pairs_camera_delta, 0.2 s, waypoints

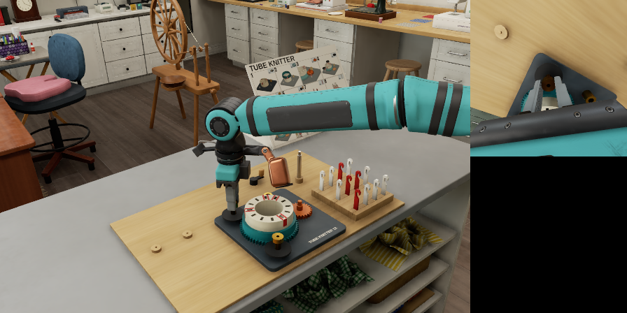R -5 113 1078, 5 88 47, 21 -47 86, 23. Camera 674, -5 -88 -46

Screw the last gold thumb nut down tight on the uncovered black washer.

position x=+0 y=+0 z=+0 rotation rx=-0.6 ry=-9.7 rz=-5.2 grip=+10
